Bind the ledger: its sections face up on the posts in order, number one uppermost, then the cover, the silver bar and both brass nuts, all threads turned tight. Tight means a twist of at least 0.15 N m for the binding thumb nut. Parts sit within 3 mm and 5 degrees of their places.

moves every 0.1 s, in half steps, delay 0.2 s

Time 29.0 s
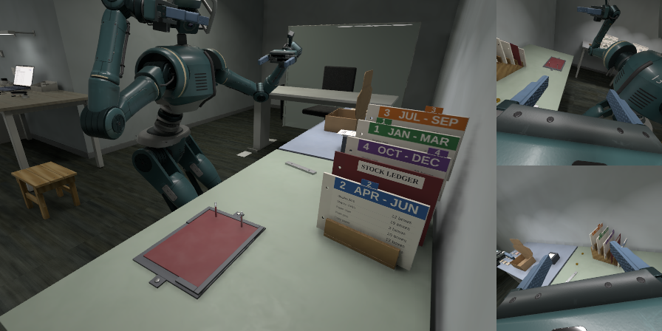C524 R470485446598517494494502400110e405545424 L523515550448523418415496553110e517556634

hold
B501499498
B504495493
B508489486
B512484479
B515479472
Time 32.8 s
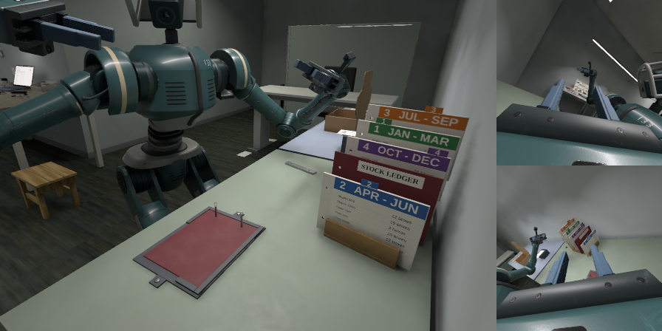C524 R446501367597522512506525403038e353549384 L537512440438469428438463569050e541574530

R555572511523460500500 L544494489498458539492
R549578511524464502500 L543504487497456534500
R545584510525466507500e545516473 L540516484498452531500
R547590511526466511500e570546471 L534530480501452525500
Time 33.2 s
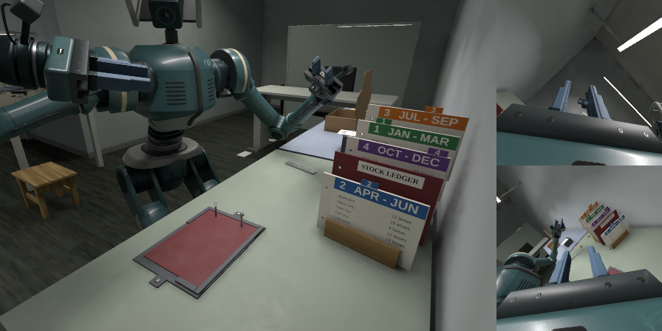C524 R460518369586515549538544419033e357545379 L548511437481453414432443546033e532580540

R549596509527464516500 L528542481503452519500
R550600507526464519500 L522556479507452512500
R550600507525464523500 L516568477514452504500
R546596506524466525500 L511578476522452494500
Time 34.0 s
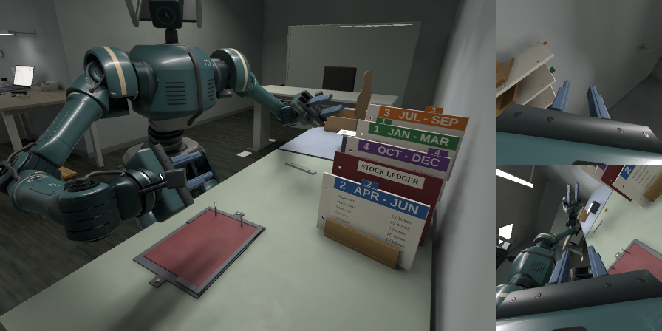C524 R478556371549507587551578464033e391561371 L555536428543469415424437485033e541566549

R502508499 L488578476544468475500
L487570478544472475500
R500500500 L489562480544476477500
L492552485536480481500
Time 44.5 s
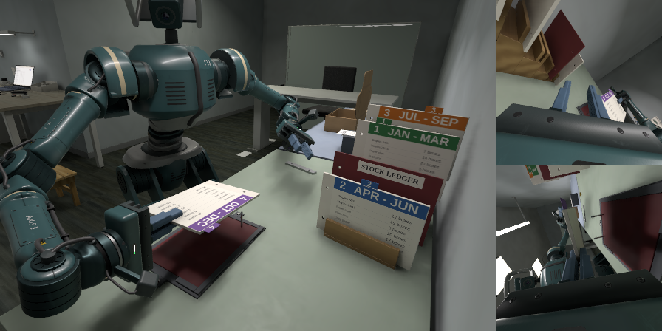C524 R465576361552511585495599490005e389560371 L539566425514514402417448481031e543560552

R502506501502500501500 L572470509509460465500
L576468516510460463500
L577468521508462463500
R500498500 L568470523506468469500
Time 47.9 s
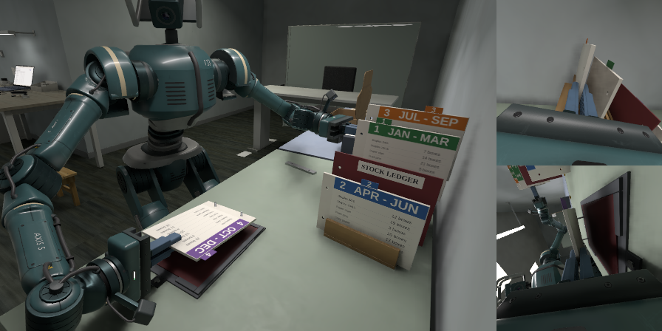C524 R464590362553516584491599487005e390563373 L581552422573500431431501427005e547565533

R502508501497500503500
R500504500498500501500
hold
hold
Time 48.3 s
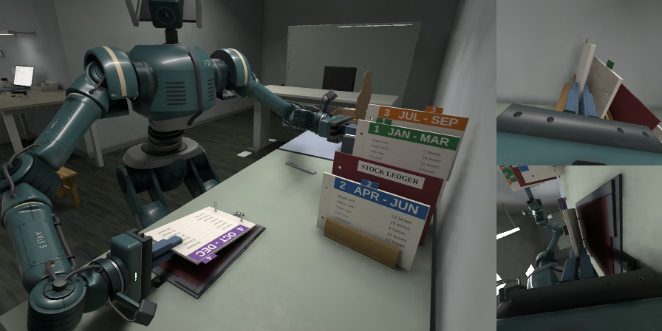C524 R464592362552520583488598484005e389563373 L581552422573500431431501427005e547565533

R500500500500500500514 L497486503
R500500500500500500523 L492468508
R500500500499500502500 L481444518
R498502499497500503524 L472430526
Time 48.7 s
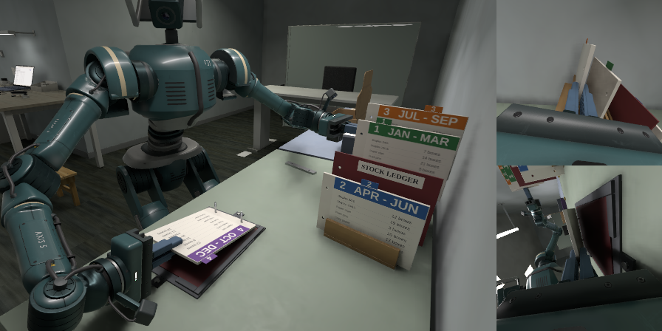C524 R464592362552520583489598483009e389563373 L581550423573501431431501427005e548564534

R498504499491500504500 L468420533492502498500
R498504499488500507514 L468420535486506498500
R500506500487500509500 L474416526478512498500
R499506498485500508500 L480416513471516499500
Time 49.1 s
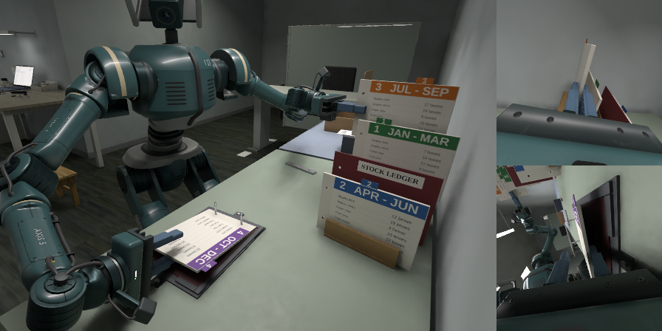C524 R464593362552525582486597479042e388562372 L575535429572498430430498428005e550559536

R498506493488500507500 L477428500470522504500
R494504490490500506500 L470444490471528507500
R490504485495500505500 L460472479475530510500
R485500479 L451504472480532513500
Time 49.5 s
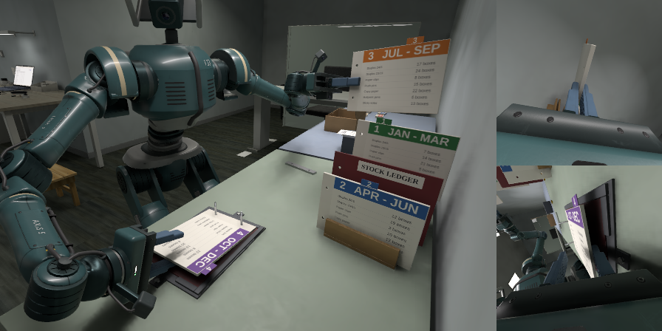C524 R463594361549537579480593469046e386560371 L569517430559483421419482444005e551554541

R485490477 L446530471488534515500
R489478480499500498487 L441548472493536519500
R496462491498498491500 L438558475497536520500
R506448502498494485500 L437562479499536520500
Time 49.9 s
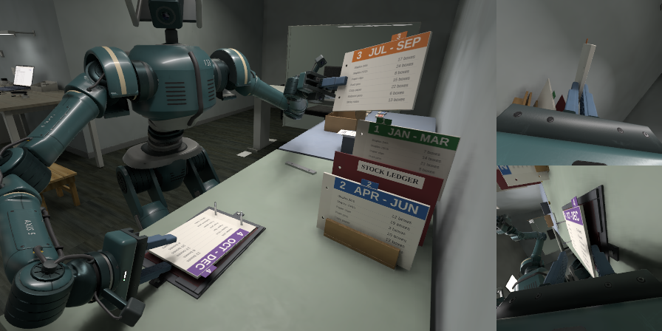C524 R460593356549538578479593468045e387558371 L559521425542480412412468465005e549558542

R525438521498488470500 L436564485501536521500
R541434540497484458500 L437564489503536521500
R552434553497482451500 L438560494503536519500
R557432557497482449500 L437556495505536520500
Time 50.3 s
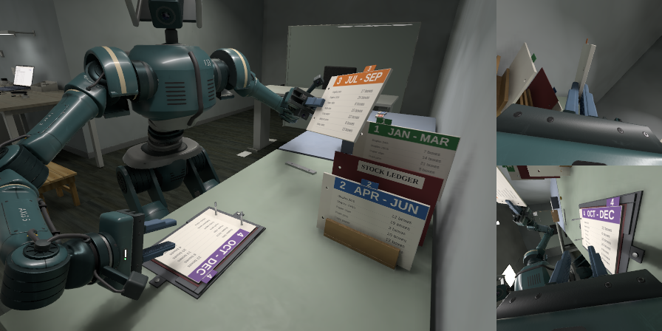C524 R465579360550529582502594465033e387558370 L543536420516486402413452492005e544563546

R561434558501484451500 L436556499506536522500
R558438555501486457500 L435554503506536522500
R544452543500488469500 L434552505506534522500
R528468526499492479500 L434548507506534522500
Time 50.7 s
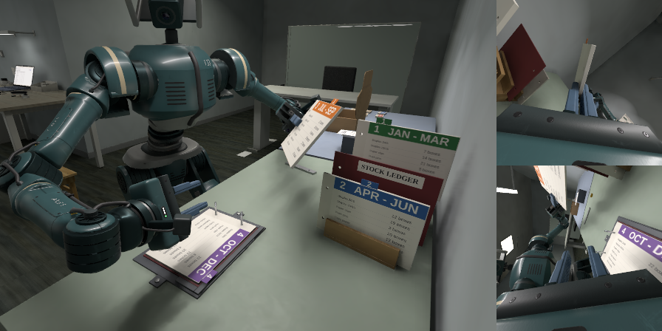C524 R477567371547514587535587467033e392561371 L531547420494491401421440511005e544563548

R513484512501496490500 L432546507509534521500
L432542505509532521500
L437536502507528519500
L446528500506522516500
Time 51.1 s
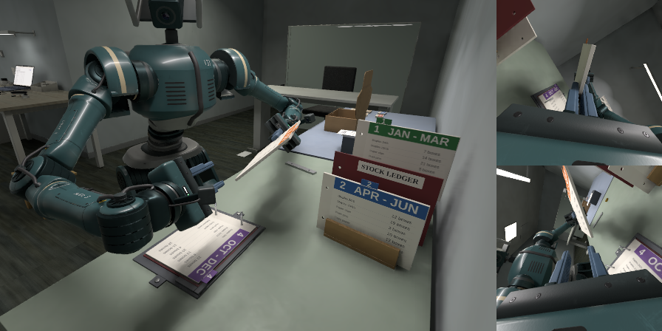C524 R482560376544508589548582469033e398563372 L516558422470494405437426525005e545560548

L461518498505516512500
L476510498502510507500
L490504499
hold
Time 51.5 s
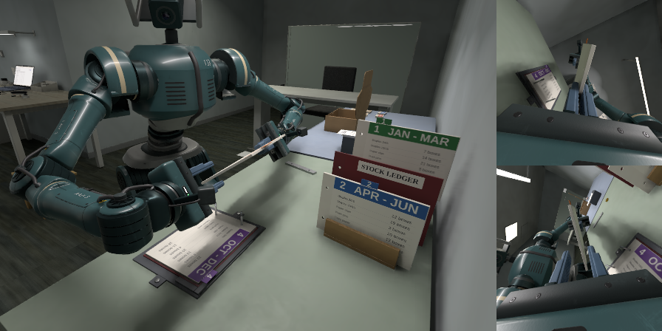C524 R482561376544508589548582469033e398563372 L506563421457494410450419530005e547560543

hold
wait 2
R507502514501500498496
R515504529501500498494 L500500500499500502500
R520504541
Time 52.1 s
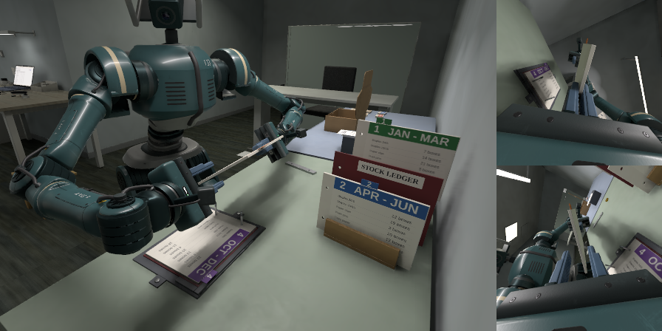C524 R482561376544508589548582469033e398563372 L505564422456494410450419530005e547560543

R521504545 L500498500
R519504538
R514502526
R507502514
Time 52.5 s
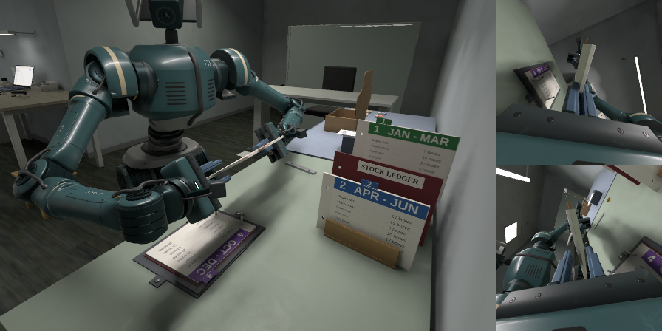C524 R486562384544507589549582469027e397566373 L505564422456494410451418530005e547560543

hold
hold
R500500500500500500473
hold
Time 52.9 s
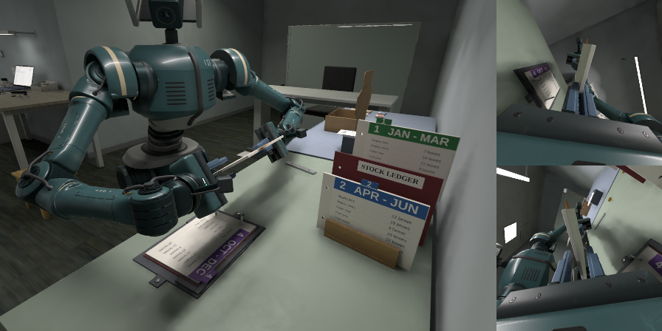C524 R487562388544507589549582469027e397567374 L505564422456494410451418530005e547560543

hold
hold
hold
hold
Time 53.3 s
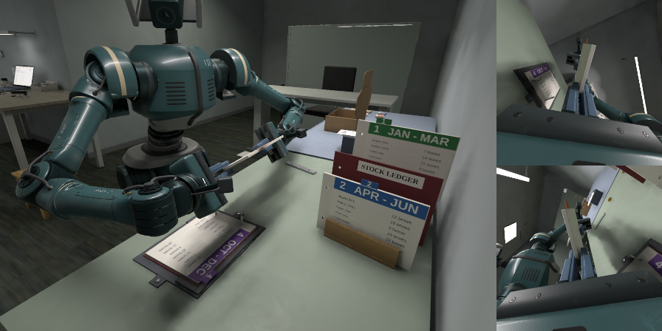C524 R487562388544507589549582469005e397567374 L505564421456494410451418530005e547560543

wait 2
L498498499500500500519
hold
R500500500
L500500500
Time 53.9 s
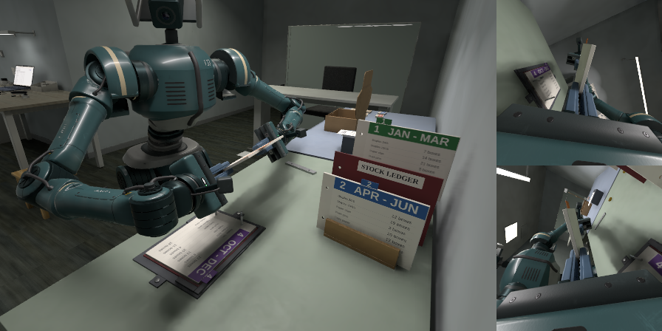C524 R487562388544507590549582470005e398567374 L505564421456494410450418529005e548560543

hold
hold
hold
hold
R499500496504500501500 L502502507500500500507
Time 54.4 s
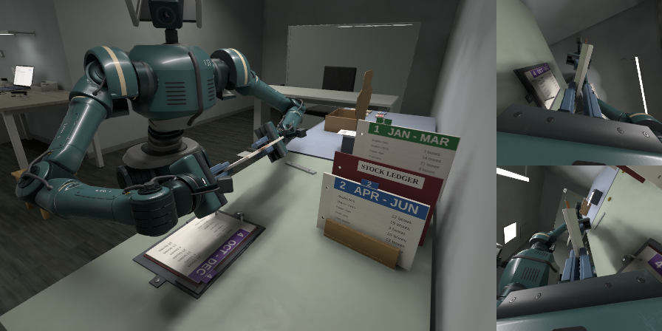C524 R487562388544508589549582469005e397567374 L505564421456494410451418530024e547560543

R495504488509498505500 L508502517
R491508479520496510500 L521506530501500498500
R488514466531496517500 L538514543502498494500
R485522457537498524500 L555528533508490488500
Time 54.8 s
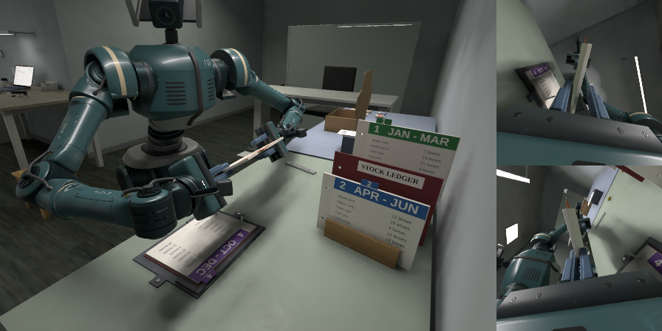C524 R487563387544506590547583471005e398567374 L505564423456494410451418530031e547560545

R482526452538498529500 L571546507512482478500
R478530451535502532500 L574554472514476471500
R470532450530504535500 L569556442516470465500
R455532451519508536500 L557550426517464461500
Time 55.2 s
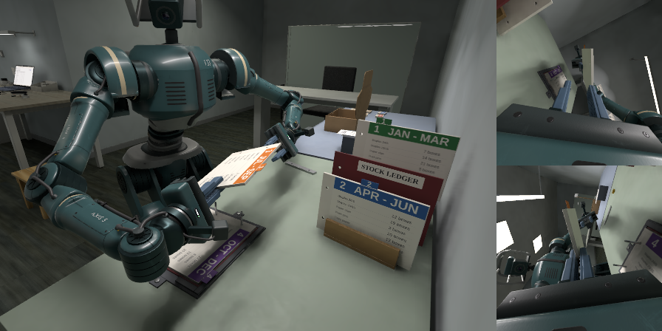C524 R483568376543489590529596498005e402568374 L519572428465505407438424519031e547554551

R443530451503510536500 L546542423515460460500e511532428
R437530456487510532500 L536534427513458460500e497548425
R440532467475506524500 L530528436512458462500e488554422
R454534479475504514500 L525522445510458461500
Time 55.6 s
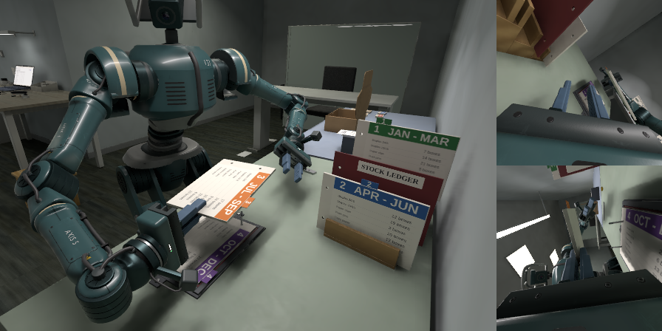C524 R474574367550491586505600507005e396566373 L530581415490520403419441496031e550557541

R472536488484502506500 L521520454508456461500
R487530494 L517516461504456462500
R496520499 L515510467500456461500
R502512501 L511502474498458462500
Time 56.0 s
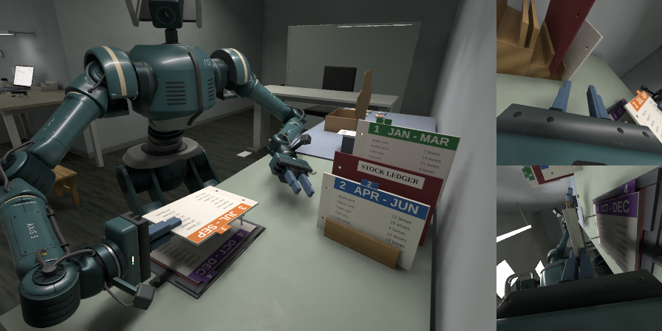C524 R464582362553512584493599491005e387561372 L536586402527525407412468466031e545569524

L505494481497460466500
L499488487496466470500
L496484493496474476500
L497484495496482482500
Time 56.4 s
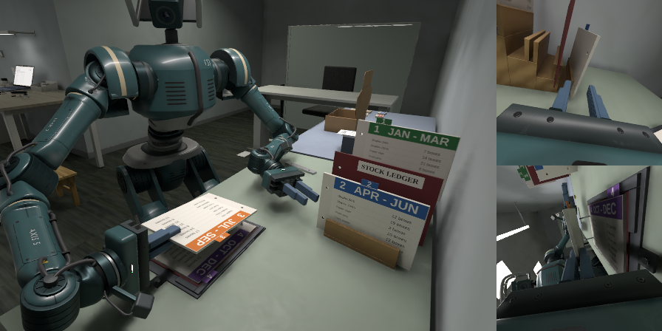C524 R464585361553512584493599491005e388562372 L538587396563510423423493437031e532582506

L499488498499488489500
L501494498499494496500
hold
L500500500
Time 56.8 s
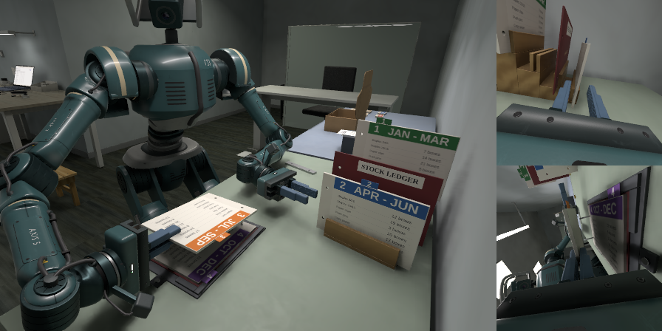C524 R464585361553512584493599491005e388562372 L538584395572501431431501428031e529583501

hold
hold
R498500501 L513502491500500500497
R498502501501500498500 L524502480500500500495
R499506502 L533500470
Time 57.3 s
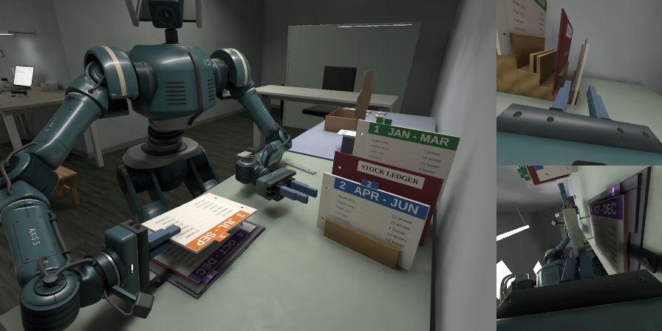C524 R464585361553512584493599491005e388562372 L538584395572500431431500428030e528583501

R499508502 L536500466
R499508502 L531500471502500501500
R500510500 L522500479502500501474
R500512500500500500500
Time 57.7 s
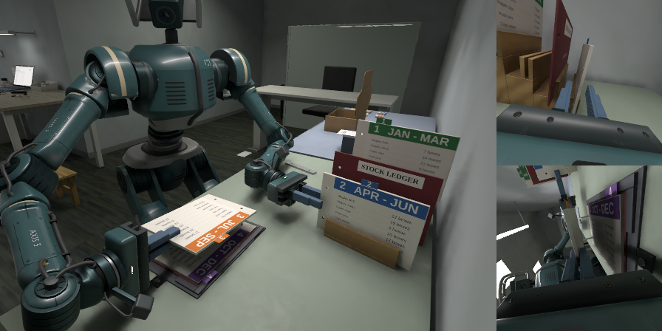C524 R464586362553512584493599490005e388562373 L545584388573500431431501427026e529581497

R500512500498500501500
R499512502495500503500
R501512502495500503500 L500502500
R501512502495500503500
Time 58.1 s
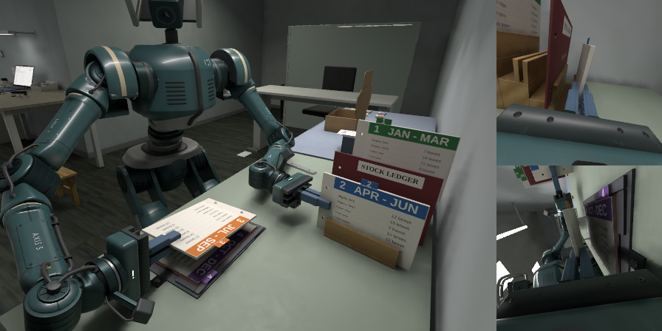C524 R464589362553514583492599488005e389563373 L547584386573501431431501427005e530580495

R502510501495500503500
R500508500495500503500
R500506500497500503500
hold
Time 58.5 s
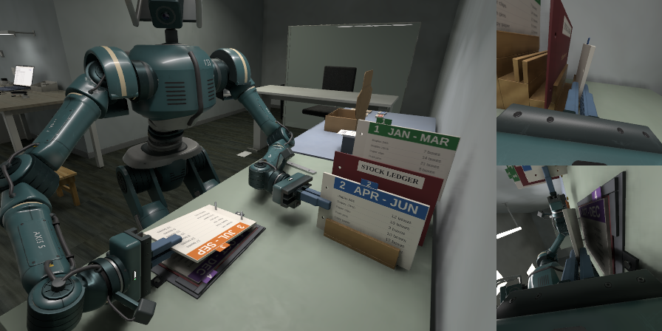C524 R464591362553519583490598484005e388563373 L547584386573501431431501427005e530580495

R500500500
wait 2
R500498500501500498514 L497488503
R500500500500500500523 L492472508
R500500500498500501500 L483448516
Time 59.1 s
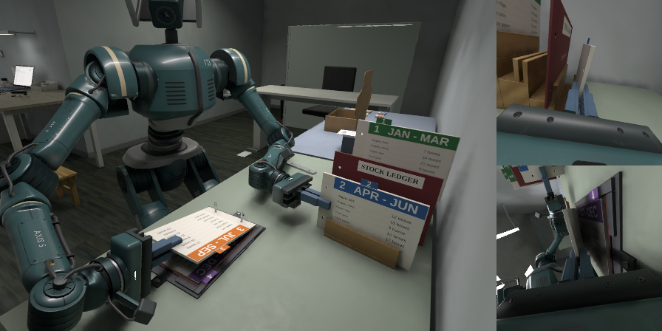C524 R464592362553520583489598483006e388563373 L547584386573501431431501427005e530580495

R500500500495500503518 L475434524
R500502500493500504500 L467438530496504501500
R498502499490500508509 L463456531495510505500
R498502499485500508500 L465484524491518512500
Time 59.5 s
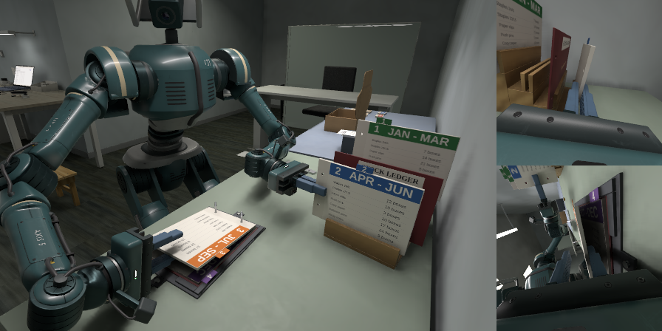C524 R464592362552523582487597481037e387562372 L543573390572501431431501428005e532580497

R499502498485500508500 L469504514487526517500e519498544
R496504493487500509500 L472514511486532521500
R494502490490500506500 L475518510487536525500
R490500485495500503500 L474516512487536525500
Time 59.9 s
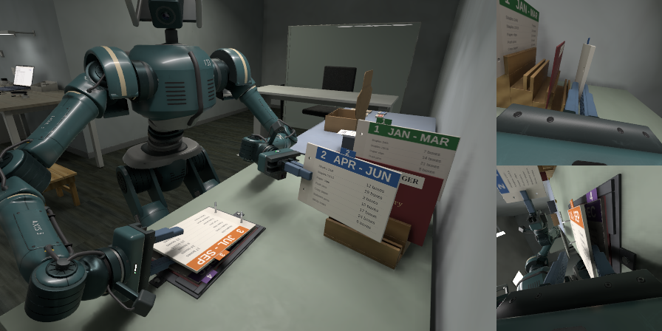C524 R463593362550534579482594472046e385559371 L535570395560503420421488440005e536579507

R487498480 L473514517489536526500
R485492477 L469510523491536527500
R487480480498500499487 L468506527491536527500
R495462488498496493500 L467502530491536527500
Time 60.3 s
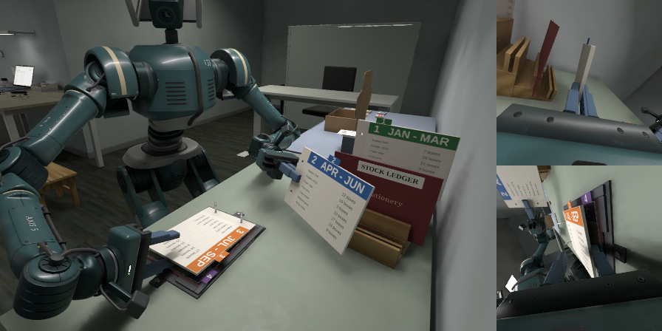C524 R461593359550538578479593469046e385558371 L530573398538505408413469462005e539577516

R508448502498494483500 L465500536493536527500
R525442521498488470500 L464496542495538528500
R539440540496484460500 L463490546497538528500
R554436552497482451500 L460486547499536529500
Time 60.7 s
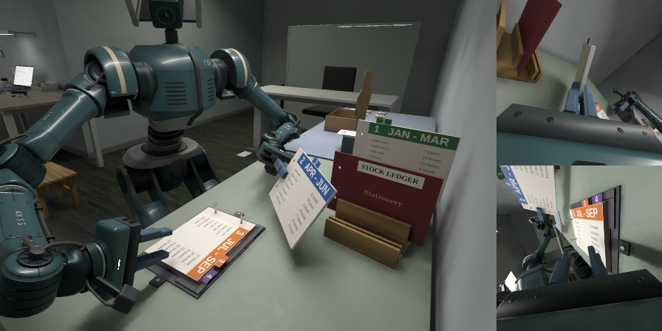C524 R461584357550534579489594467033e385556370 L522574406507505400416447492005e542572533

R560436555499482448500 L460482549499536529500
R561436558499482450500 L458478547499536529500
R558440555499484456500 L460474539499534527500
R545452541501488467500 L464470527498530524500
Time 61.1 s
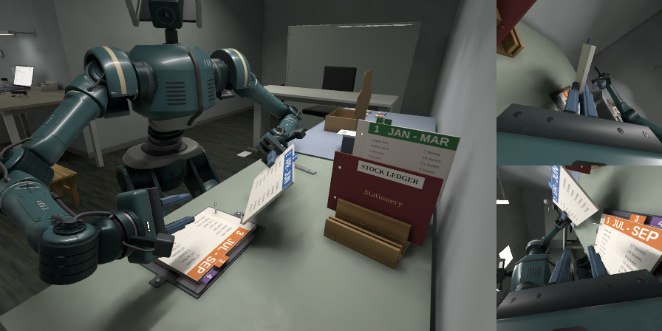C524 R471572366549520585522591466033e389559371 L514572415481503402428432512005e544567541

R529470524501492480500 L469470514496524522500
R513486512501496490500 L479476507496516514500
L487484501496510507500
hold
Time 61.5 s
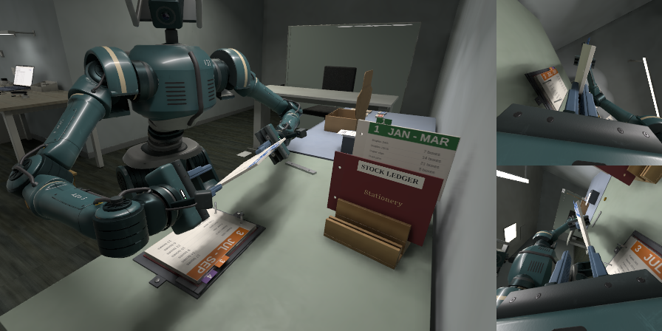C524 R481561376544508589548582469033e397563371 L506566421460496409446420527005e545564544

hold
R500500500 L500500500499500502500
hold
R501500502500500500496
